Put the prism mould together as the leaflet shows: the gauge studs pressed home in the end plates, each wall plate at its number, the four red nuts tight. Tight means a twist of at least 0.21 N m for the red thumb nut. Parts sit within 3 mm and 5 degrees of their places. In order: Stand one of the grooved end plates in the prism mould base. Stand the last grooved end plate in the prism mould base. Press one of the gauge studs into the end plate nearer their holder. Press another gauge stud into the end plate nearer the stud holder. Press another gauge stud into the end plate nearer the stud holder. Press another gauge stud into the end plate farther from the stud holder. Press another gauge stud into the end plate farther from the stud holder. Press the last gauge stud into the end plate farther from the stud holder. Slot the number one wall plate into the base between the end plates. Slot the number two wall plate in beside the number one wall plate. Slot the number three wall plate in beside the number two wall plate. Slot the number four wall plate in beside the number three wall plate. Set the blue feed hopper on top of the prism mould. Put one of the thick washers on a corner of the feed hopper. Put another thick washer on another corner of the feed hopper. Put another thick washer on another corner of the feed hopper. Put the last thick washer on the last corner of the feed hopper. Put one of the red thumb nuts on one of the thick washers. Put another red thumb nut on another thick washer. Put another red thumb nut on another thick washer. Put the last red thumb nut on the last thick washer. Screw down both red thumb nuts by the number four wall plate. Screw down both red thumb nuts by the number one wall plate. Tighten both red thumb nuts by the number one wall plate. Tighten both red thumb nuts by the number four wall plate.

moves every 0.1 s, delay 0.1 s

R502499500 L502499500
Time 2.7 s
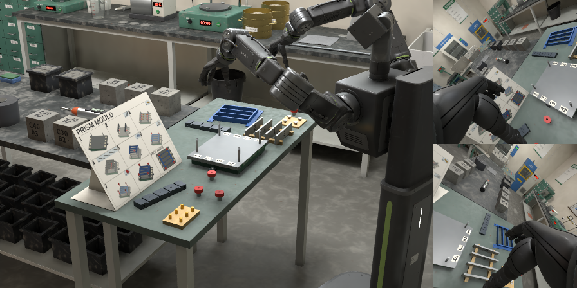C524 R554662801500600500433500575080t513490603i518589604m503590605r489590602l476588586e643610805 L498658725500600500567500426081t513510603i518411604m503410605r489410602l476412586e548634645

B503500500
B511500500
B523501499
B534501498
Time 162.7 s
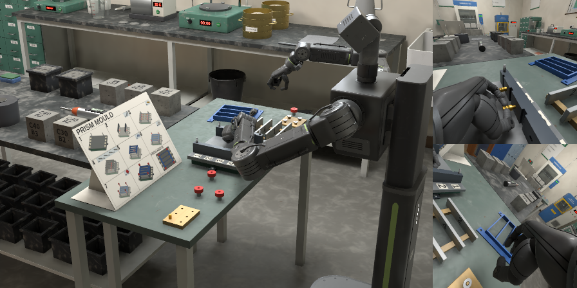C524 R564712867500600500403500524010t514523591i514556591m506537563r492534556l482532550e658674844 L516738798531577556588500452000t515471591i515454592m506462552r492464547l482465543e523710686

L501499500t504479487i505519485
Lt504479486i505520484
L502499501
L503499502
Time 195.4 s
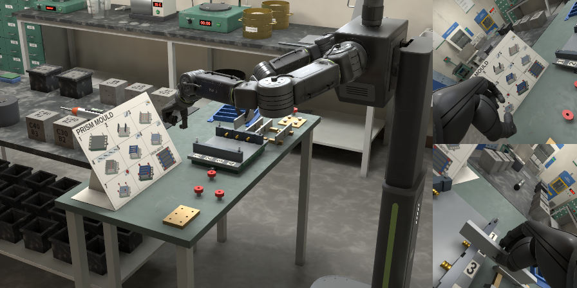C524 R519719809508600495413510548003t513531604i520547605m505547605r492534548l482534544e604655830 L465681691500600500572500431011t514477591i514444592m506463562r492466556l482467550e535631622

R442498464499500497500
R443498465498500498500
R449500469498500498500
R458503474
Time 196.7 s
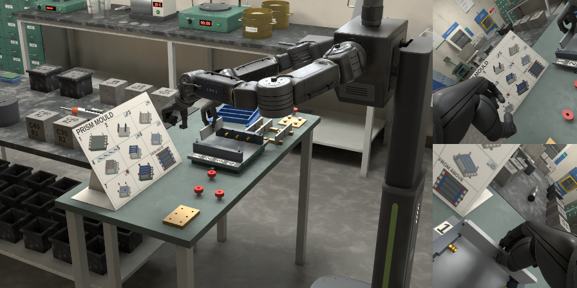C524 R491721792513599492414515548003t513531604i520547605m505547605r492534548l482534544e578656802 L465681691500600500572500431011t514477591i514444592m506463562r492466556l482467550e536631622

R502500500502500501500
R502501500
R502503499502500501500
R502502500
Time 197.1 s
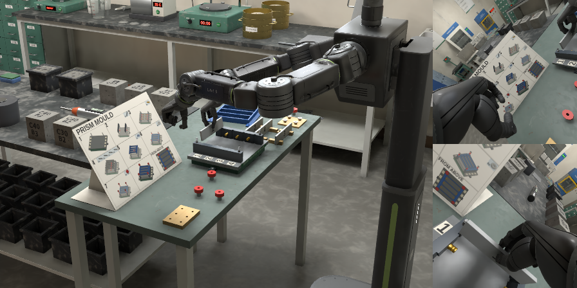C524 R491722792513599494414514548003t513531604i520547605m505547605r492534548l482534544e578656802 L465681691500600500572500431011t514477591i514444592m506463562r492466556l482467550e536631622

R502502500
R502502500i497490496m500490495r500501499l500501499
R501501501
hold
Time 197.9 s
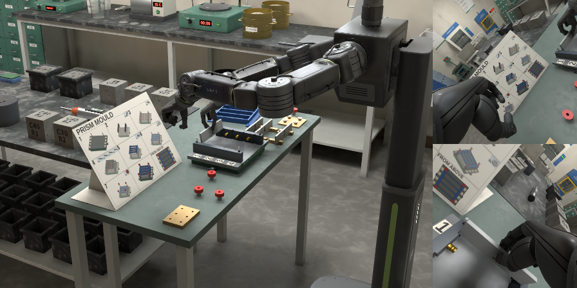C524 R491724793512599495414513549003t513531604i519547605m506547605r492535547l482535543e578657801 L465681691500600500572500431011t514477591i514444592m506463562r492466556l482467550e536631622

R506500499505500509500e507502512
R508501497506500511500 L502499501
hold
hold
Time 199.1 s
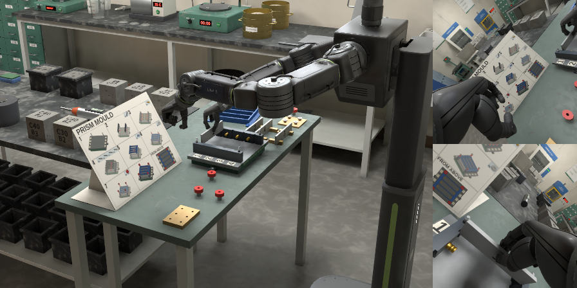C524 R492725792501600502413500549003t513532604i519547605m506547605r492535547l482535543e581658805 L465681691500600500572500431011t514477591i514444592m506463562r492466556l482467550e535631622

hold
hold
R502499501500500501500
R503502500
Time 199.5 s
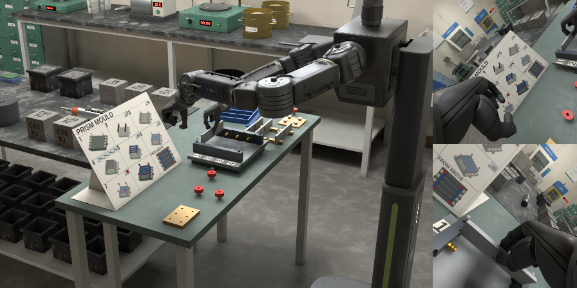C524 R492725792501600502413500549003t513531604i519547605m506547605r492535547l482535543e581658805 L465681691500600500572500431011t514477591i514444592m506463562r492466556l482467550e536631622

R503508500501500502500
R503513500m498489494r499501500
R503516500
R503516500
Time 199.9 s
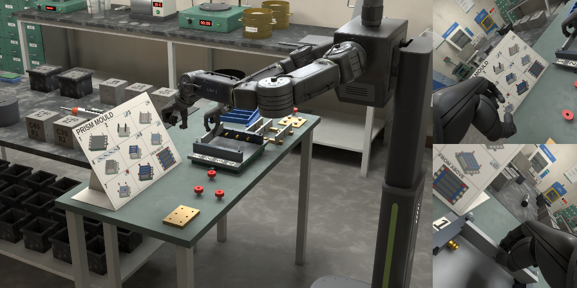C524 R492729792499600502413498549003t513531604i519547605m506547605r491536547l482535543e582661804 L465681691500600500572500431011t514477591i514444592m506463562r492466556l482467550e536631622

R502513501
R502509501
hold
hold
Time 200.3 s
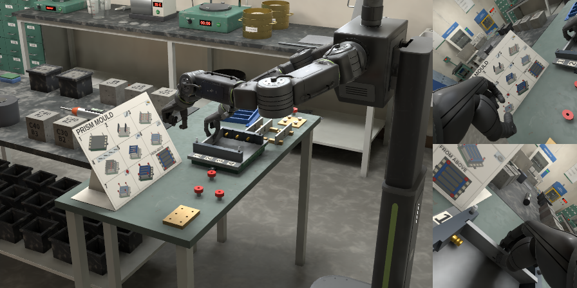C524 R492733792499600503413498549003t513531604i519547605m505547605r491536547l482535543e582662802 L465681691500600500572500431011t514477591i514444592m506463562r492466556l482467550e535631622

hold
R502499500t501513495i499493498m499492496
Rt500505499i500498500m500497499
R502498500t500499500i500501500m500501500
R502496500t500499500m500501500
R502493500t500498499i500502499m500502499
R502488500t500498500i500502500m500502500
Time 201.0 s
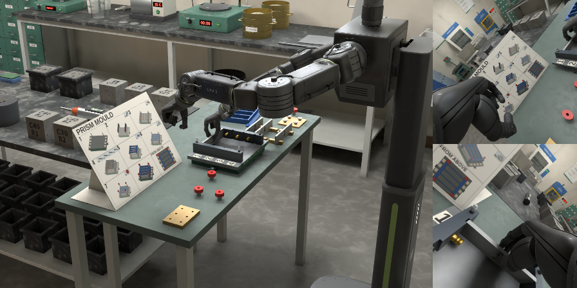C524 R492733792499600503413498549006t513529604i520548606m505549606r491536547l482535543e582662802 L465681691500600500572500431011t514477591i514444592m506463562r492466556l482467550e535631622

R502486500t500495500i500506500m500506500r500499501l500500501
R502486501t500494500i500507500m500507500r500500503
R502490501t500495500r500499503l500498504
Rr501498504l500499503
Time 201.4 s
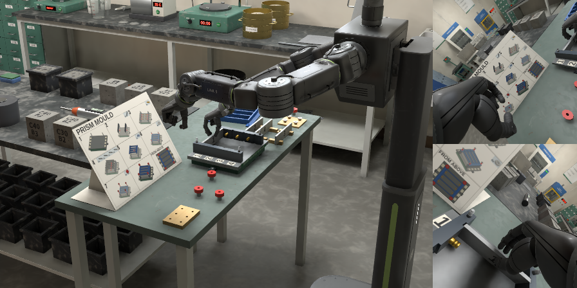C524 R492729792499600503413498549018t513524604i519555605m505555605r491536549l481535544e582661804 L465681691500600500572500431011t514477591i514444592m506463562r492466556l482467550e535631622

R502497500r500499505l501499504
Rr500499504l501499503
Rr500500503
hold
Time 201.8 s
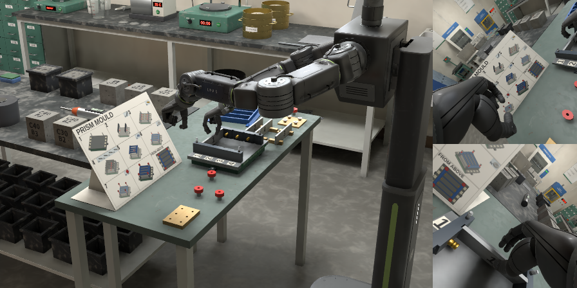C524 R493728792499600503413498549021t513522604i520556605m505557605r492534555l482533549e582660805 L465681691500600500572500431011t514477591i514444592m506463562r492466556l482467550e535631622

R503497502l500500501
R505493504
R511487511
R519482521e515489529
R529480532e524487540
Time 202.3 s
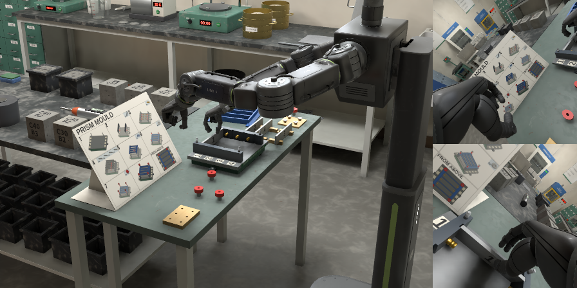C524 R494726793499600503413498549021t513522604i520556605m505557605r492534555l482533550e583660807 L465681691500600500572500431011t514477591i514444592m506463562r492466556l482467550e535631622

R538481542e535486547
R545484549499500499500e542487548
R548488553e546488545
R549494554498500499500e548491539
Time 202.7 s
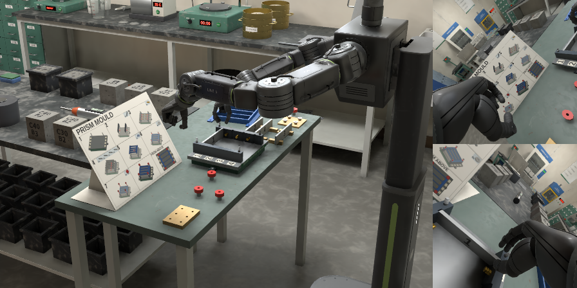C524 R506719808498600503413497549021t513522604i520556605m505557605r492534555l482533550e597655826 L465681691500600501572500431011t514477591i514444592m506463562r492466556l482467550e535632622

R548500553e549491534
R547508552e546494527
R545518550499500499500e542497520
R542526547
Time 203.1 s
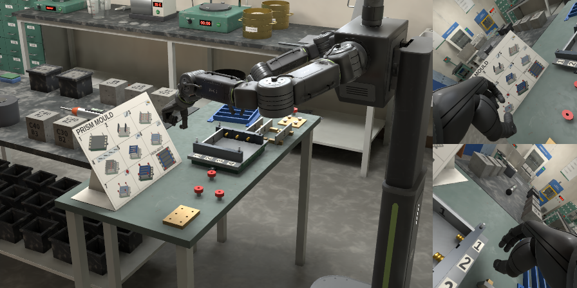C524 R521720825499600501413498549021t513522604i520556605m505557605r492534555l482533550e613652836 L465681691500600501572500431011t514477591i514444592m506463562r492466556l482467550e535632622

R539532543
R533532536
R526526527
R517517518
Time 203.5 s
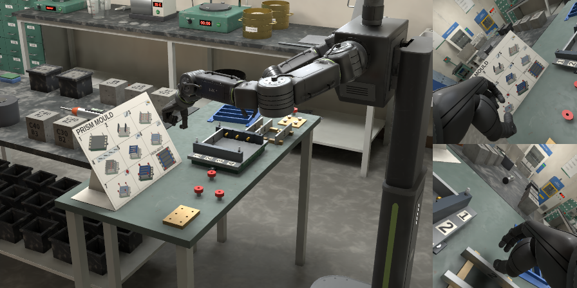C524 R533730839500600500413499549021t513522604i520556605m505557605r492534555l482533550e623654838 L465681691500600500572500431011t514477591i514444592m506463562r492466556l482467550e535631622

R510509509500500500500
hold
hold
hold
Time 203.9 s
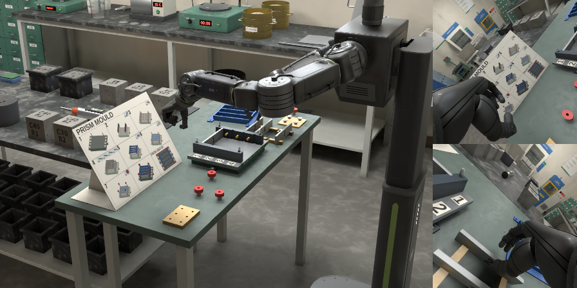C524 R537733842500600500413500549021t513522604i520556605m505557605r492534555l482533550e624655838 L465681691500600500572500431011t514477591i514444592m506463562r492466556l482467550e535631623

R501499500
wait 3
R500500499
hold
hold
R501499500
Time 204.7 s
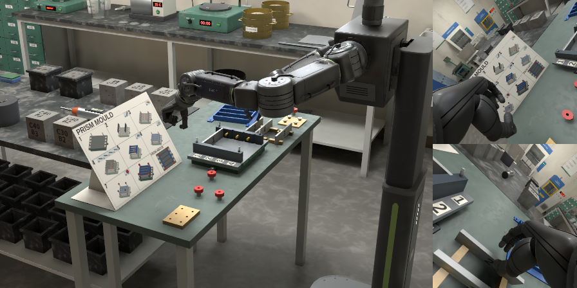C524 R536733842500600500413500549021t513522604i520556605m505557605r492534555l482533550e624655838 L465681691500600500572500431011t514477591i514444592m506463562r492466556l482467550e535631623

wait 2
R501504500
R502509500499499500500
R502516500
R502519500t500502500i500498500m500497500
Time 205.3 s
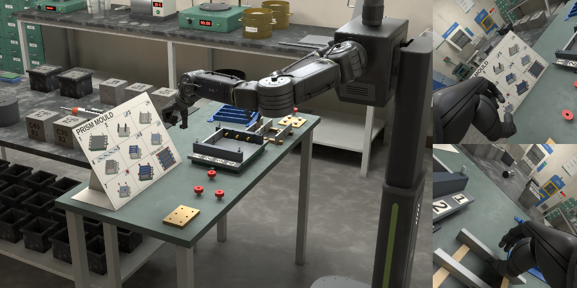C524 R536736842500600500412500548021t513522604i520556605m505557605r492534555l482533550e624656837 L465681691500600500572500431011t514477591i514444592m506463562r492466556l482467550e535631622

R502517500t500504500i500496500m500495500
R502513499i500496500m500495500
R501507499t500504500i500495500m500495500
R501503500t500503500i500495500m500495500
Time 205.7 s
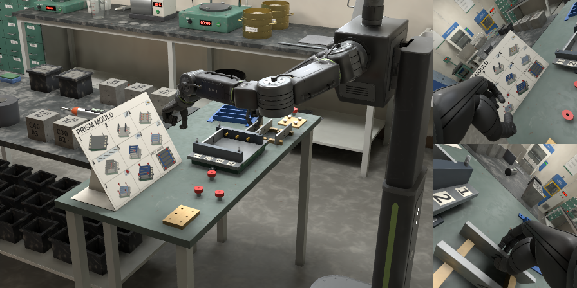C524 R537741842500600499412500548012t513526604i520552605m505551605r492534555l482533550e622659836 L465681691500600500572500431011t514477591i514444592m506463562r492466556l482467550e535631622

Rt500503500i500495500m500495500
Rt500504500i500495500m500495500
Rt500504500i500495500m500500499
Rt500499500
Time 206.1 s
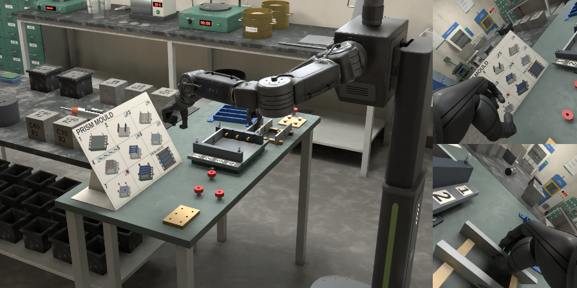C524 R536741842500600499412500548005t513529605i520547606m505547606r492534555l482533550e622659836 L465681691500600500572500431011t514477591i514444592m506463562r492466556l482467550e535631622

Rt501507498i499497498m500496498
Rt501514495i498494497m500492497r500500498l500500498
Rt502520492i498492496m499490496l501500498
Rr500500497
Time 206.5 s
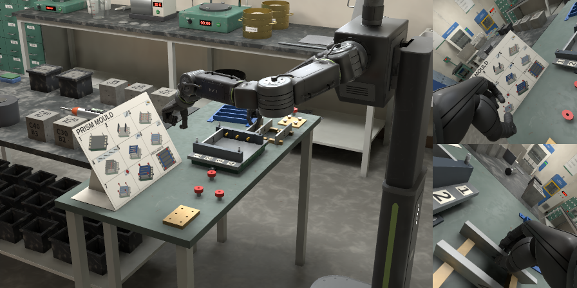C524 R536741842500600499412500548003t513530604i519546605m506546605r492534554l482533548e622659836 L465681691500600500572500431011t514477591i514444592m506463562r492466556l482467550e535631622

R501497500i499491496l501501498
R502491500r500500498
R500480498r500500498l500500498e500488506
R498466495500500499500
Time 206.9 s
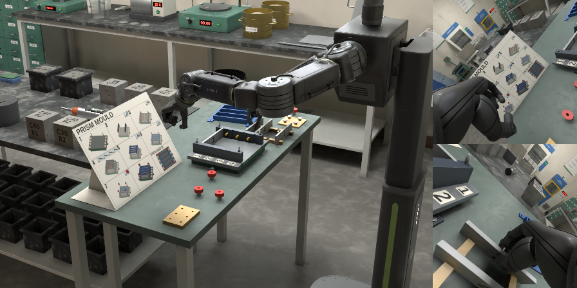C524 R537740842500600499412500548003t513530604i520546605m504546605r492534551l483533546e623658836 L465681691500600500572500431011t514477591i514444592m506463562r492466556l482467550e535631622

R494454489499500498500m500490495r500500498l500500498
R489447481498500497500
R482451471498500497500r500500498l500501498
R475461460498500497500
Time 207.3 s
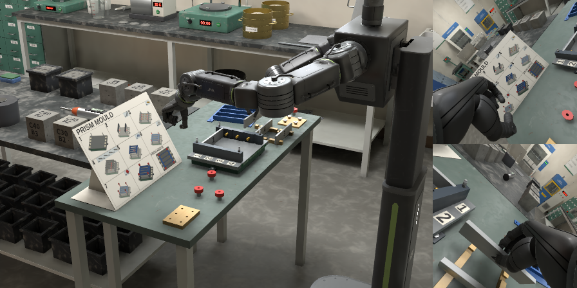C524 R533725837502600498413503548003t513530604i520546605m505546605r492534549l482534544e622651839 L465681691500600500572500431011t514477591i514444592m506463562r492466556l482467550e535631622

R469475450498500496500e461496488
R465486443498500496500r500501499l500501499e453502481
R462493439498500496500e450505475
R462497437498500496500e448507469
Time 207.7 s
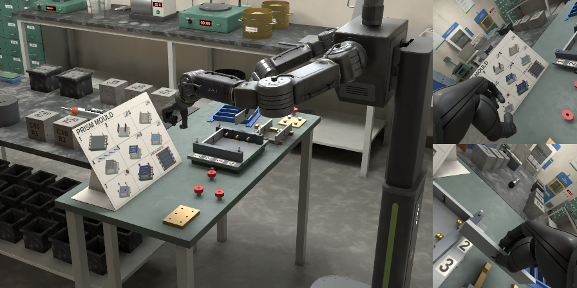C524 R522719819507600496413508548003t513530604i520546605m505546605r492535548l482535543e609651834 L465681691500600500572500431011t514477591i514444592m506463562r492466556l482467550e535632622

R462497437498500496500e448507464
R463497437498500497500r499501499e448506459
R465498440498500497500e453505457
R469501447498500497500e459505457
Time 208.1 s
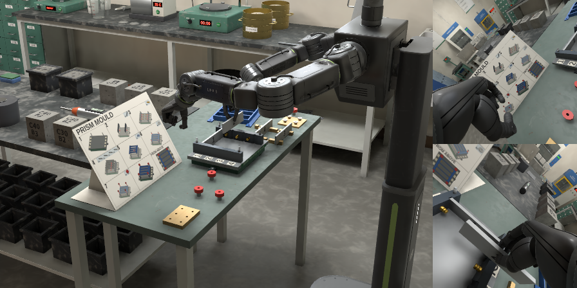C524 R511719801511599494413513548003t513530604i520546605m505546605r492535547l482535543e596653825 L465681691500600500572500431011t514477591i514444592m506463562r492466556l482467550e535632622

R476503459498500498500e469505463
R485505473e480503474
R493504485e489503484
hold
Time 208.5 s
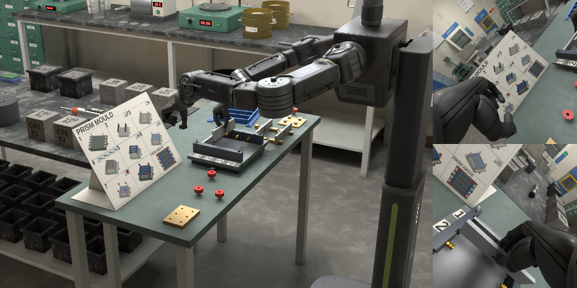C524 R502721787514599492414516548003t513530604i520546605m505546605r491535547l482535543e584654812 L465682691500600500572500431011t514477591i514444592m506463562r492466556l482467550e535631622

R500499498
hold
hold
hold
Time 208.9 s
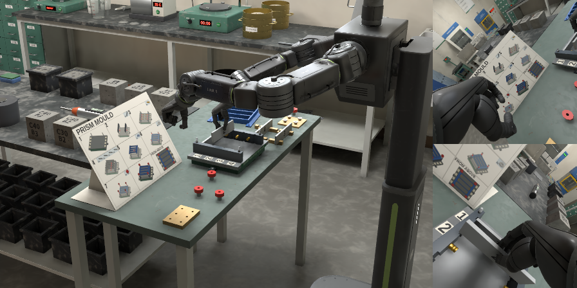C524 R502721786514599492414516548003t513530604i520546605m505546605r491535547l482535543e583655811 L465681691500600500572500431011t514477591i514444592m506463562r492466556l482467550e535631622

R501500501502499499500
R501501501503499497500
R501502501503499497500
R501502500m499489494r500501500
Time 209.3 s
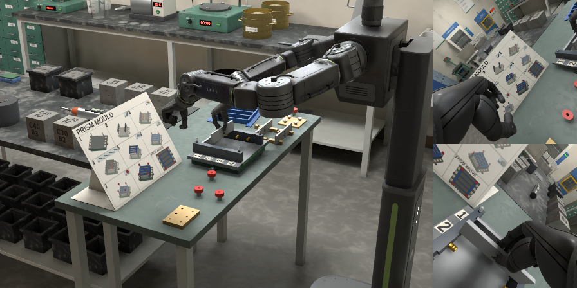C524 R502722787516599494414517548003t513530604i520546605m505546605r491535547l482535543e582655810 L465681691500600500572500431011t514477591i514444592m506463562r492466556l482467550e535631622

R501502500
R501502500
R501501501
R500500502
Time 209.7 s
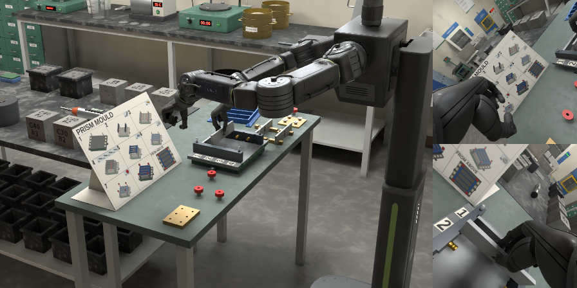C524 R502723787517598495414517547003t513530604i520546605m504546605r491536547l482535543e582655809 L465681691500600500572500431011t514477591i514444592m506463562r492466556l482467550e535631622

R499499502
R499498502501500501500
R501498501502500503500
R503499499503500506500
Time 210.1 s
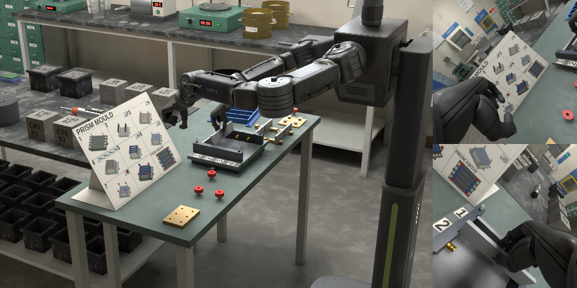C524 R501724787516599496413516548003t513530604i520546605m504546605r491536547l482535543e582656808 L465681691500600500572500431011t514477591i514444592m506463562r492466556l482467550e535631622

R506500498505500509500
R508501497506500511500
hold
R505500499502500505500
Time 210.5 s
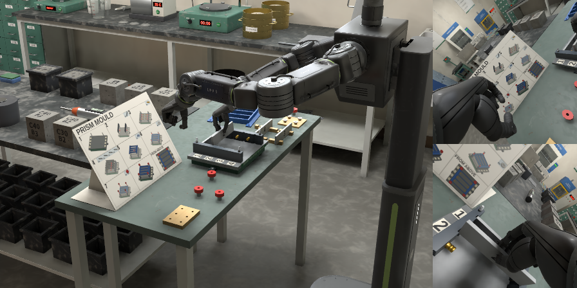C524 R502724787506600502412504548003t513530604i520546605m504546605r491536547l482535543e584657811 L465681691500600500572500431011t514477591i514444592m506463562r492466556l482467550e535631622

hold
hold
hold
hold
Rm500488493
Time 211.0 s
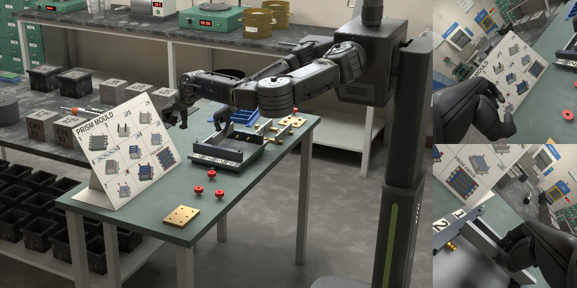C524 R502725786504600502412502548003t513530604i520546605m504546605r491536547l482535543e585657811 L465681691500600500572500431011t514477591i514444592m506463562r492466556l482467550e535631622

hold
R502498501
hold
hold
R503500501
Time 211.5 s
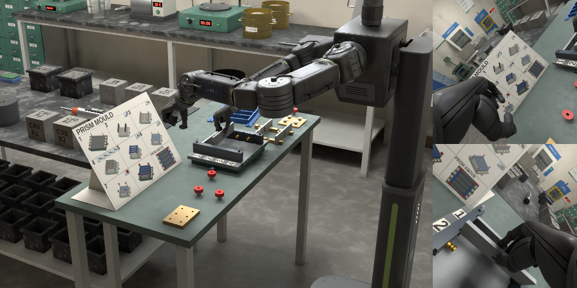C524 R502725786504600502412502548003t513530604i520546605m502545605r491536547l482535543e585657811 L465681691500600500572500431011t514477591i514444592m506463562r492466556l482467550e535631622

R503503500
R503508500501500501500
R503513500
R503516501
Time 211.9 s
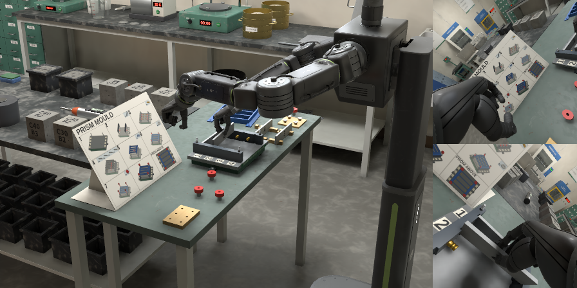C524 R502727786503600503412502548003t513530604i520546605m502545604r491536547l482535543e585659811 L465682691500600500572500431011t514477591i514444592m506463562r492466556l482467550e535631622

R503517501
R503514501
R503509500t501518493i497491497m502488493
hold
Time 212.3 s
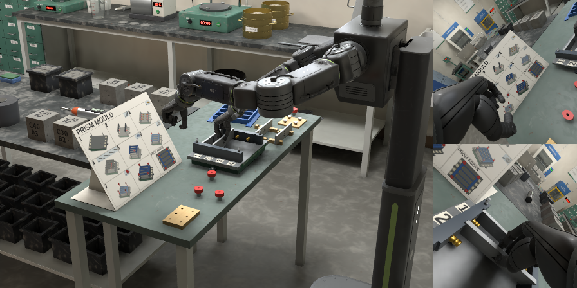C524 R502732786503600503412501548003t513530604i520546605m503545604r491536547l482535543e585661809 L465682691500600500572500431011t514477591i514444592m506463562r492466556l482467550e535631622

R503502501
Rm500489494
hold
hold
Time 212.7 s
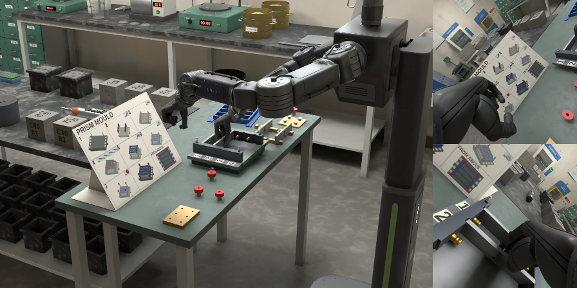C524 R503733786503600503412501548003t513530604i519546605m503545605r491536547l482535543e585662808 L465681691500600500572500431011t514477591i514444592m506463562r492466556l482467550e535631622

Rt500514495i499494497m501491495
Rt500505498i500498499m501497498
R503498500t500499500i500501500m501500500
R503496500t500499500i500501500m500501500
R502493500t500498500i500502500m500501500e498494502
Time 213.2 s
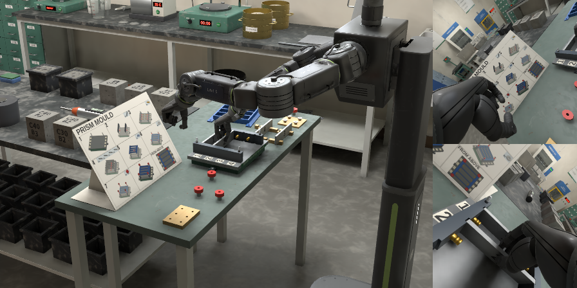C524 R503733786503600503412501548006t512529604i519548606m503547605r491536547l482535543e585662809 L465681691500600500572500431011t514477591i514444592m506463562r492466556l482467550e535631622

R502489500t500498500i500502500m500502499
R502486500t500494500i500507500m500506499r500499501l500500501
R502485500i500508500m501509500r500500503
Rm501507501r500498505l500499503
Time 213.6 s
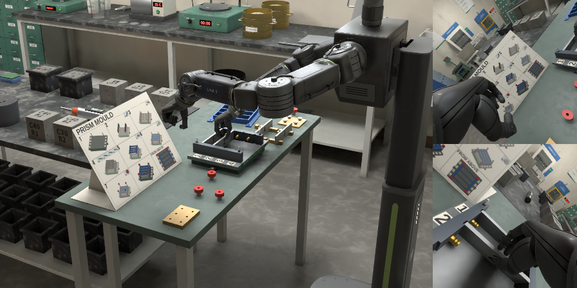C524 R503729786503600503412501548017t512524604i519554605m503553605r491536548l482535543e585659810 L465681691500600500572500431011t514477591i514444592m506463562r492466556l482467550e535632622

R501494501m502503501r500499503l501498505
Rr500498503
Rm501500500r500499503l500500503
Rl500500501
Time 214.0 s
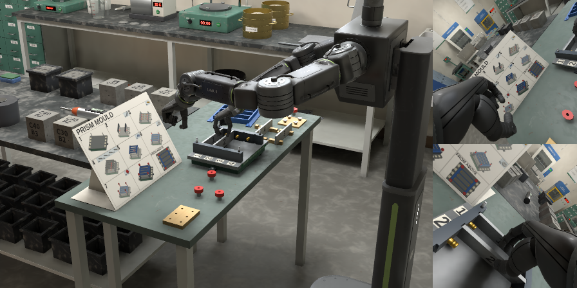C524 R503727787503600503412501548021t512522604i519557605m505556605r492533553l482533548e585659811 L465681691500600500572500431011t514477591i514444592m506463562r492466556l482467550e535632622

Rr500500502l500500501
Rl500500501
Rr500500501
R501500500
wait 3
R505496502500500501500
R510492505
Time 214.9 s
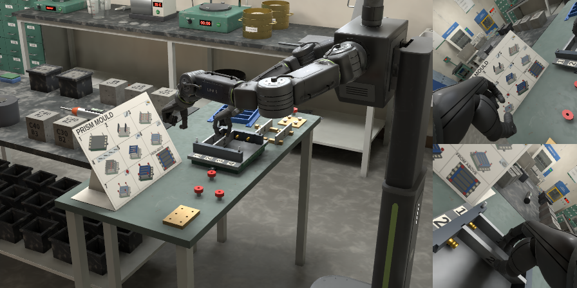C524 R503728787503600503412501548022t512522604i519557605m505557605r492533555l482533549e585659811 L465681691500600500572500431011t514477591i514444592m506463562r492466556l482467550e535632622

R522489513
R535489521
R549491530499500500500e537492541
R558494535499501501500e548491545
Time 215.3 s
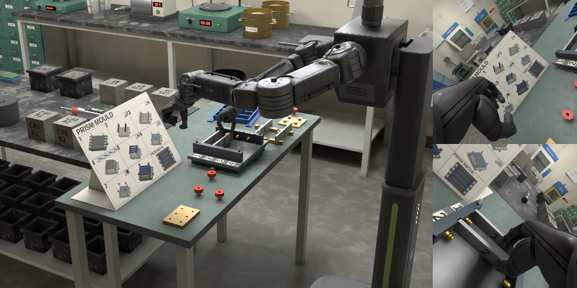C524 R510724791502600503412500548022t512522604i519557605m505557605r492533555l482533549e593657821 L465681691500600501572500431011t514477591i514444592m506463562r492466556l482467550e535632622

R564496538e554490544
R566498539e559490540
R566500539499500500500e562489535
R565503539498500500500e564488530
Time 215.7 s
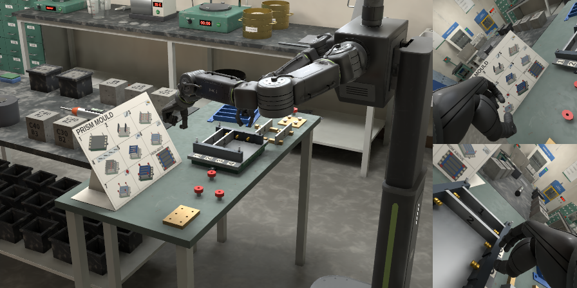C524 R530723803500600503413499549022t512522604i519557605m505557605r492533555l482533549e612654834 L465681691500600501572500431011t514477591i514444592m506463562r492466556l482467550e535631622

R565509539e564488524
R564515538
R561521536499500500500
R555524532
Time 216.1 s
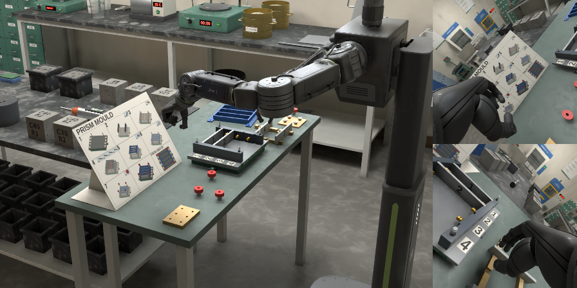C524 R551726816500600501413499548022t512522604i519557605m505557605r492533555l482533549e633651841 L465681691500600501572500431011t514477591i514444592m506463562r492466556l482467550e535631622

R545522526
R533517519499501500500
R519510511
hold
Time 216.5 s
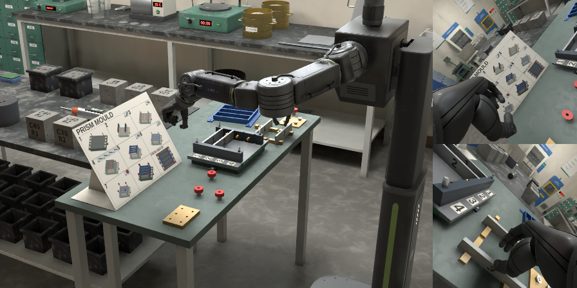C524 R565733824500600500413500549022t512522604i519557605m505557605r492533555l482533549e644650842 L465681691500600500572500431011t514477591i514444592m506463562r492466556l482467550e535632623

R504501502500500500500
hold
hold
hold
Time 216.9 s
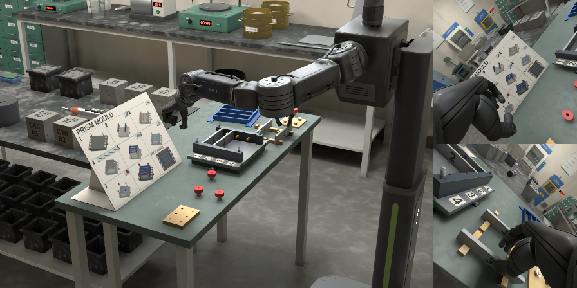C524 R566734825500600500413500549022t512522604i519557605m505557605r492533555l482533549e645650842 L465681691500600500572500431011t514477591i514444592m506463562r492466556l482467550e535632623

R500508500
R500516500t500502500i500497500m500497500
R500521500t500504500i500495500m500495500
R500520500i500495500m500495500
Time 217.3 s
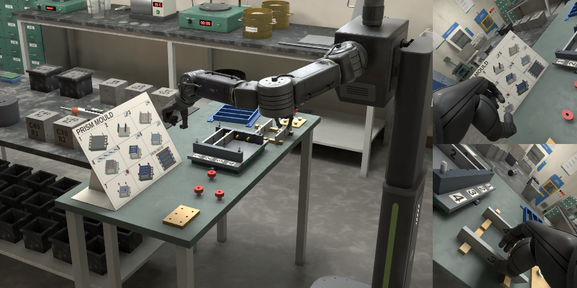C524 R566738825500600500413500549018t512524604i519554606m505554605r492533555l482533549e644652841 L465681691500600500572500431011t514477591i514444592m506463562r492466556l482467550e535632623

R501513500t500504500i500494500m500494500
Rt500503500i500494500m500494500
R501502500t500503501i500494500m500494500
Rt500504500i500494499m500499499
